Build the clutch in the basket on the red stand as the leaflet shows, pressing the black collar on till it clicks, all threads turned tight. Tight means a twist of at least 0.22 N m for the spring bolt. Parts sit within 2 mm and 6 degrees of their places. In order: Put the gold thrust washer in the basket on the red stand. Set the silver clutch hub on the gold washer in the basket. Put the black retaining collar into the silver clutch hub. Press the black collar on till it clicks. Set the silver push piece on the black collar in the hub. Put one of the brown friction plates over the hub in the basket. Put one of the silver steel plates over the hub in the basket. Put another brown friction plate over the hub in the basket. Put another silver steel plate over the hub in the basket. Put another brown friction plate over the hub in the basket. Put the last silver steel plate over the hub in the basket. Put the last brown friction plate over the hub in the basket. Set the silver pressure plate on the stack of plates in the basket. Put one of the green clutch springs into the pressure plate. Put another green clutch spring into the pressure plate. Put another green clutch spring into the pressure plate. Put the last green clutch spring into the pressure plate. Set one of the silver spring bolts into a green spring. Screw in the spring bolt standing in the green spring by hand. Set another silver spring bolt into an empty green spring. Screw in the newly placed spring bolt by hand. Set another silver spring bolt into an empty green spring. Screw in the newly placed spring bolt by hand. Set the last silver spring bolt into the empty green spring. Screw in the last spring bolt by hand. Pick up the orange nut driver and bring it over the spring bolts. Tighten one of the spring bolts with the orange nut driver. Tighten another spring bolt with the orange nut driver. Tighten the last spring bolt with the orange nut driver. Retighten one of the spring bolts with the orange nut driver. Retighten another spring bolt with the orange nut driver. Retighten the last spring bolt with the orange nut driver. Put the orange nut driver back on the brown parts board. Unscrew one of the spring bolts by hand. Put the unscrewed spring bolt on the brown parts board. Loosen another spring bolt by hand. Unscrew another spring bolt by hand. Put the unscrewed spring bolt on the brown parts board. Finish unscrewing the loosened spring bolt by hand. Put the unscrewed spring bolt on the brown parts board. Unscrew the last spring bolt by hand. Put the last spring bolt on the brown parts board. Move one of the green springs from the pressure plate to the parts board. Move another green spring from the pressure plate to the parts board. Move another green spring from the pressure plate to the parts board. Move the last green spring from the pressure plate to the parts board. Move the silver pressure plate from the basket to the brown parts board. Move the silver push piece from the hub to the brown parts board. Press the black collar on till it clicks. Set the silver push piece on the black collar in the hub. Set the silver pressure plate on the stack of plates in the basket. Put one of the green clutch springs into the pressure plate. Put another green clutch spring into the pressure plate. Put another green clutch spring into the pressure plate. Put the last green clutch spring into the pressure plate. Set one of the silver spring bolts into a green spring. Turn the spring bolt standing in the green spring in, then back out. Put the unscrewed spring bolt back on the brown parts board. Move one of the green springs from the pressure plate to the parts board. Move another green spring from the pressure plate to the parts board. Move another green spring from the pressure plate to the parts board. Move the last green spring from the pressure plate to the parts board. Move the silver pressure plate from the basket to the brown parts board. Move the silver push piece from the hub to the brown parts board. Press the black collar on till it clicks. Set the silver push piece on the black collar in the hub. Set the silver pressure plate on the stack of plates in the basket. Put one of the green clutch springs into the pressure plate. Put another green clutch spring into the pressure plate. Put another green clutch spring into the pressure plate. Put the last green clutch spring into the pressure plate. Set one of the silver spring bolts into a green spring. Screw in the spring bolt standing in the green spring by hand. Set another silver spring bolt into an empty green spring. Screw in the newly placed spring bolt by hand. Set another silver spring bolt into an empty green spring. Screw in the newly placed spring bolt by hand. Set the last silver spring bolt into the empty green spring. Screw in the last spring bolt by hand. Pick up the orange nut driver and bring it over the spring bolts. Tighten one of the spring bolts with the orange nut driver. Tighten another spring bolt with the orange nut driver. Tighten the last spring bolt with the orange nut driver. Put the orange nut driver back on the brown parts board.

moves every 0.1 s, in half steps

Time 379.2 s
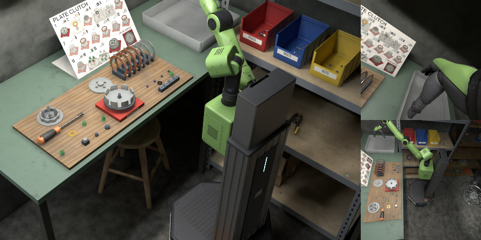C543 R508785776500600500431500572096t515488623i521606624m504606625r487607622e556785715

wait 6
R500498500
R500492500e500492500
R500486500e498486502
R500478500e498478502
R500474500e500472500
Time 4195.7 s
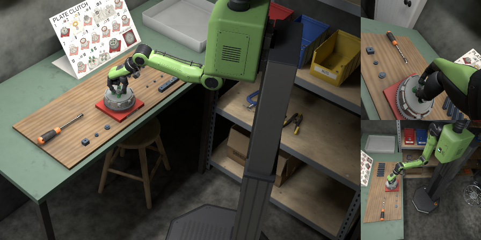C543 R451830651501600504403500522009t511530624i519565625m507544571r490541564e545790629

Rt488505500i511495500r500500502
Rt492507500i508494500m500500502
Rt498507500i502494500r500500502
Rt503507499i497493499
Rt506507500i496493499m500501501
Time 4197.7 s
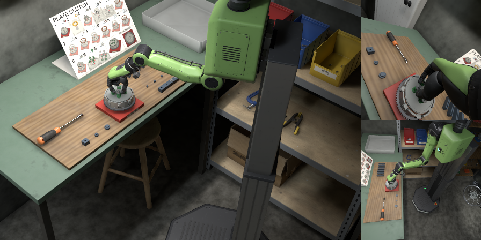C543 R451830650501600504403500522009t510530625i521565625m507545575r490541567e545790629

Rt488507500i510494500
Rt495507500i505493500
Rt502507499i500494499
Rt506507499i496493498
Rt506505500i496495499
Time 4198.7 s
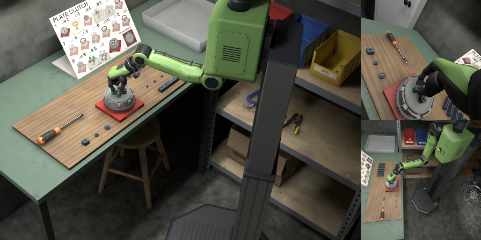C543 R451829650500600504403500522000t507538624i521557625m507545575r490541567e545790629

Rt508502499i495499499
Rt508502499i496499499
Rt508503499
Rt505498501i498503501
Rt504496501i498505501
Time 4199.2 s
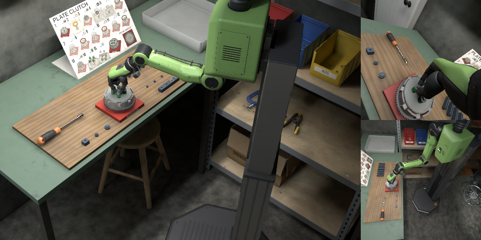C543 R451829651500600504403500522001t513535624i516559625m507545575r490541567e545790629

Rt504493500i499507500
Rt501495500i501505500
Rt494498500i505502500
Rt489503500i510498500
Rt487506500i511495500
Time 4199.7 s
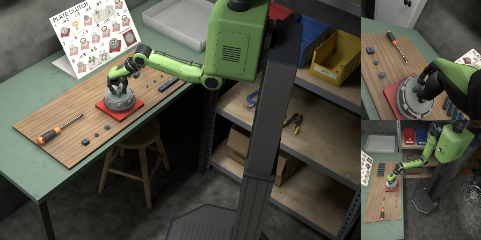C543 R451830650501600504403500522008t507531625i523563625m507545575r490541567e545790629

Rt492507500i507494500
Rt499507500i502494500
Rt504507499i497493499
Rt506507499i496493498
Rt506504500i497496499
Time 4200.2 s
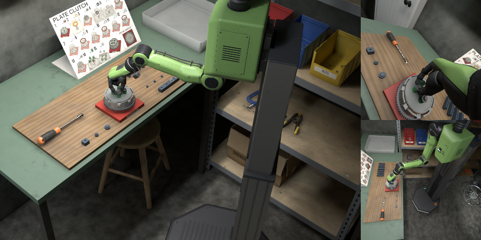C543 R451830650501600504403500522000t504539624i525556625m507545575r490541567e545790629

Rt506503500i497497499
Rt506502500i497498499
Rt507502499i496498499
Rt508502499i496499499
Rt509502499i496499499
Rt508502499i495499499
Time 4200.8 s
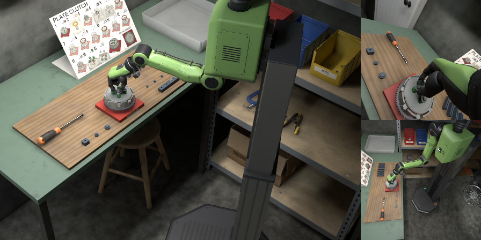C543 R451829650500600504403500522000t508537624i520557625m507545575r490541567e545790629

Rt508503499
Rt507503499
Rt505497500i499505501
Rt504494500i499508501
hold
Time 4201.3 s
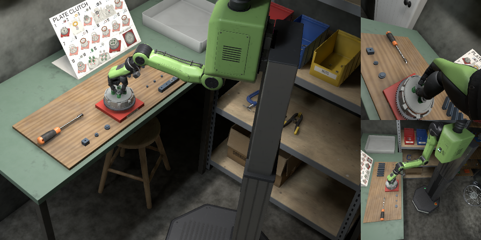C543 R451829650501600504403500522005t515533624i516561625m507545575r490541567e545790629

Rt497497500i503504500
Rt490501500i508499500
R500500500t487505500i512495500
Rt489506500i510494500
Rt496507500i504494499
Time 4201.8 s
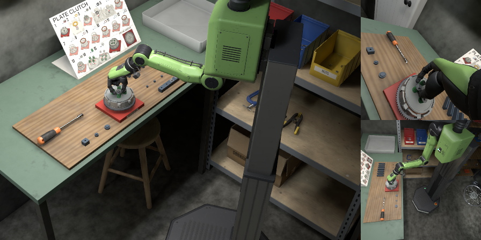C543 R451830650501600504403500522004t503534624i527561625m507545575r490541567e545790629

Rt502507500i498494499
Rt506507500i496493499
Rt506504500i496495499
Ri497497499
Rt506503499i497498499
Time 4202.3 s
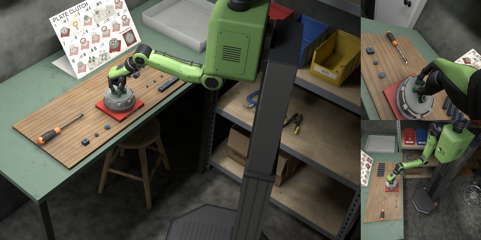C543 R451830650501600504403500522000t504538625i525556625m507545575r490541567e545790629

Rt507502499i497498499
Rt508502499i496499499
Rt508502499i495499499
Rt508502499i495499499
Rt508502499
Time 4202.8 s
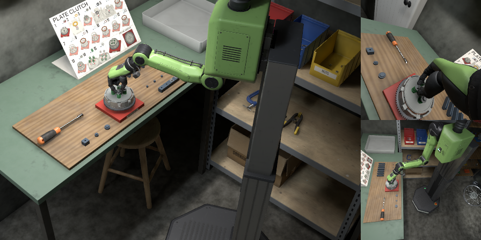C543 R451829651500600504403500522000t509537624i518557624m507545575r490541567e545790629

Rt508503499
Rt505497501i498504501
Rt504495501i498507501
Rt504493501i498508501
Rt500495500i501505500
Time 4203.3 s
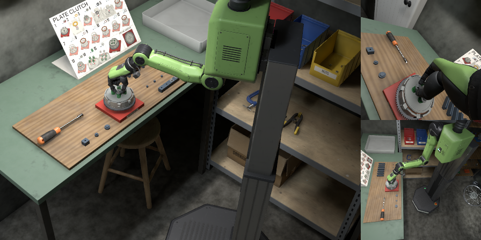C543 R451830651501600504403500522007t514532625i515563625m507545575r490541567e545790629

Rt494499500i507501500
Rt488504500i511497500
Rt488507500i511494500
Rt493507500i506493500
Rt500507499i500493499
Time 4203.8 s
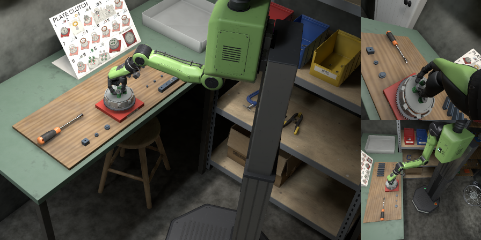C543 R451830651501600504403500522002t501535625i528560625m507545575r490541567e545790629

Rt505507500i497493499
Rt506506500i496494499
Rt506503500i497497499
Ri497498499
Rt507502499i497498498
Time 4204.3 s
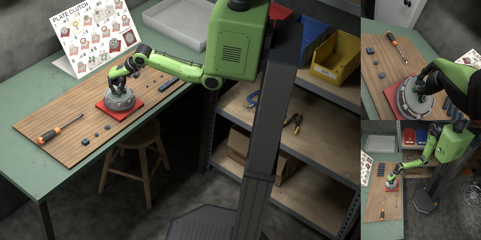C543 R451830650501600504403500522000t504539625i524556625m507545575r490541567e545790629

Rt507502499i496498499
Rt508502499i495499499
Rt508502499i495499499
Rt509502499i496499499
hold
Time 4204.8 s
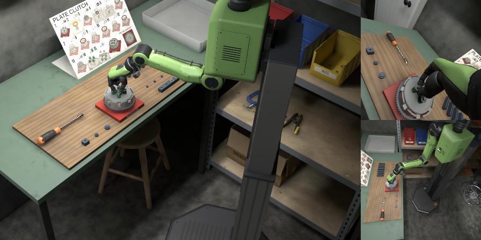C543 R451829651500600504403500522000t509538624i518558624m507545575r490541567e545790629

Rt508502500
Rt505495501i498505501
Rt504493501i498508501
Rt503493501i499507501
Rt496497500i504503500
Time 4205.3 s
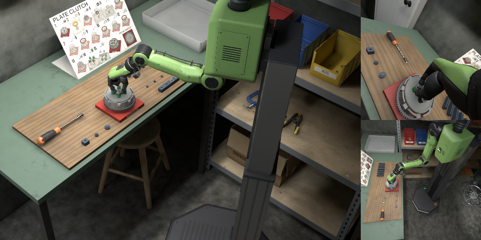C543 R451830650501600504403500522009t515531625i515564625m507545575r490541567e545790629

Rt490502500i509499500
Rt487506500i512495500
Rt491507500i509494500
Rt497507499i503493499
Rt503507499i497493499
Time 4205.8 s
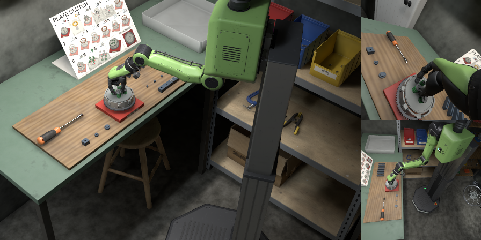C543 R451830650501600504403500522000t501537625i528559625m507545575r490541567e545790629

Rt506507499i496493499
Rt506504500i496496499
Rt506502500i497497499
Rt506502500i497498499
Rt507501500i497499499
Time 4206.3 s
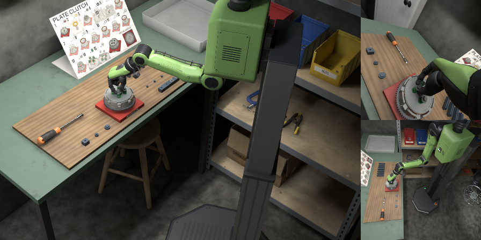C543 R451830650500600504403500522000t505539624i523556625m507545575r490541567e545790629

Rt508501500i496499499
Rt509501499i496499499
Rt509501499i496499499
Rt509502499i497499499
hold
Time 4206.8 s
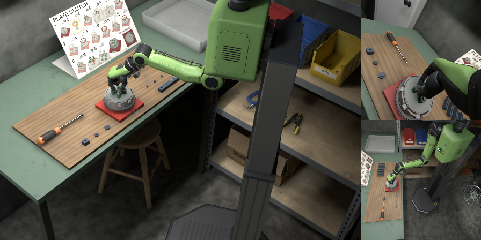C543 R451829651500600504403500522000t510537624i517557624m507545575r490541567e545790629

Rt505497501i498504501
Rt504494501i498507501
Rt503494501i498508501
Rt499496500i502505500
R500502500t492500500i507500500
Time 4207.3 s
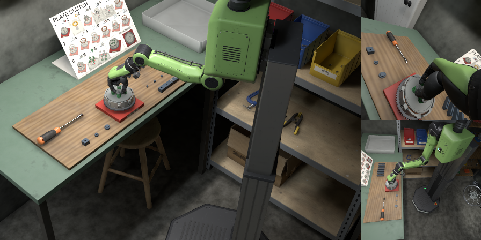C543 R451830651501600504403500522010t514530625i516565625m507545575r490541567e545790629

Rt488504500i511496500
Rt489507500i511494500
Rt495507500i506494500
Rt501507499i500493499
Rt505508499i496493499
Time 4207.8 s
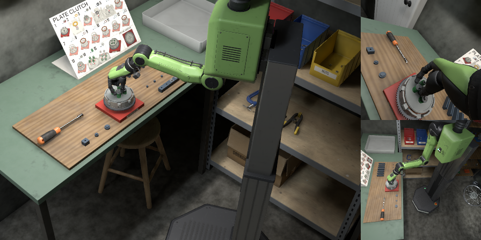C543 R451830650501600504403500522000t502537625i528558625m507545575r490541567e545790629

Rt506505499i495495499
hold
Rt506503500i497497499
Rt506503499i497497498
Rt507502499i496497498
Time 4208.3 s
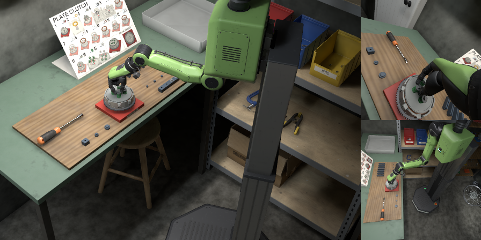C543 R451830650501600504403500522000t505538625i523558625m507545575r490541567e545790629

Rt508502499i495498499
Rt509503499i495498499
Rt509503499i496498499
Rt508503499
R500504498t506498500i498502500
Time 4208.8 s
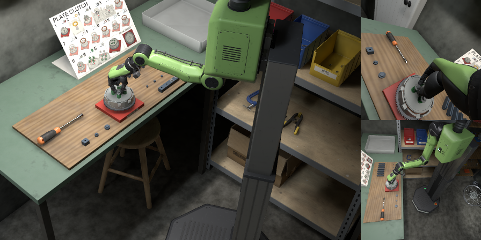C543 R451830651500600504403500522000t511536624i516558625m507545575r490541567e545790629

Rt505496501i499505501
Rt504494501i499507501
Rt501495500i500505500
Rt494499500i505502500
Rt489503500i510497500
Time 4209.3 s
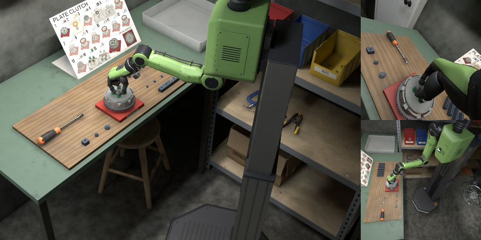C543 R451830650501600504403500522010t513530624i517565625m507545575r490541567e545790629

Rt488506500i512494500
Rt493507500i508493500
Rt499507499i502494499
Rt504507500i497494499
Rt505507499i495494498
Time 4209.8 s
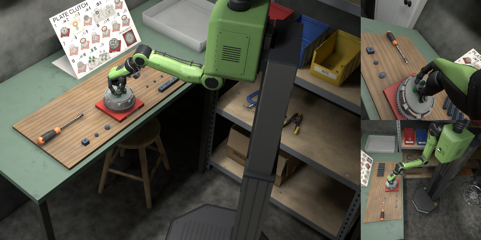C543 R451830650501600504403500522000t503538624i527557625m507545575r490541567e545790629

Rt505504500i496496499
Rt506503499i497497499
Ri497497499
Rt507502499i496498499
Rt508502499i496498498
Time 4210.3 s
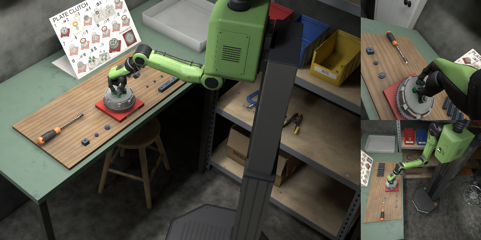C543 R451830651500600504403500522000t505538624i522557625m507545575r490541567e545790629

Rt509502499i496498498
Rt509502499i496498499
Rt509502500i497498500
Ri498498500
Rt505496501i498504501
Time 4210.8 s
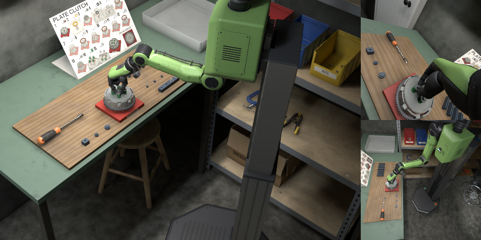C543 R451829651500600504403499522000t511537624i517557625m507545575r490541567e545790629

Rt504493501i498508501
hold
Rt498497500i503504500
Rt491501500i509499500
R500500500t487505500i512496500
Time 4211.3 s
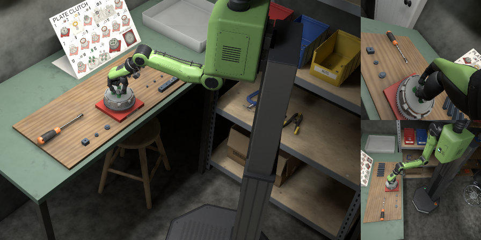C543 R451830650501600504403500522009t511530625i519565625m507545575r490541567e545790629

Rt489507500i510494500
Rt496507499i504494499
Rt502507499i498493499
Rt505507499i495493499
Rt506504500
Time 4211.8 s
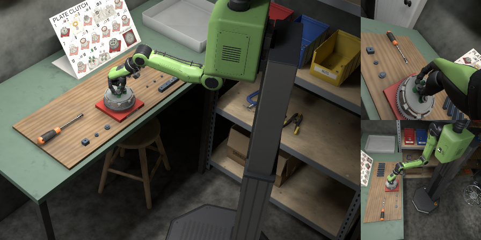C543 R451830650501600504403500522000t503538624i526556625m507545575r490541567e545790629

Ri497497499
Rt506503499
Rt507503499i497498498
Rt508502499i496498498
Rt509502499i495498498
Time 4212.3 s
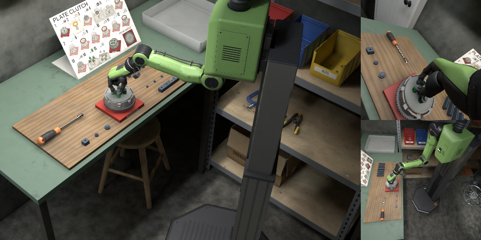C543 R451830651501600504403500522000t506537624i521559625m507545575r490541567e545790629

Rt510502499i495497499
Rt509503499i496497499
Rt508503499
Rt505498501i498502501
Rt505495501i499505501
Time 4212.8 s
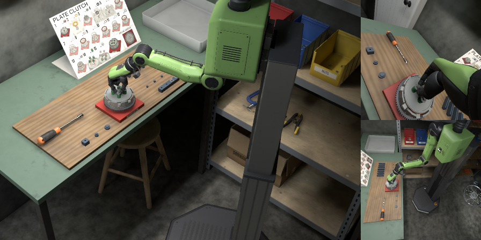C543 R451830651500600504403500522002t512535624i516560625m507545575r490541567e545790629

Rt504493501i499507501
Rt500495500i501505499
Rt493499500i506501500
Rt488504500i511497500
Rt488507500i511494500
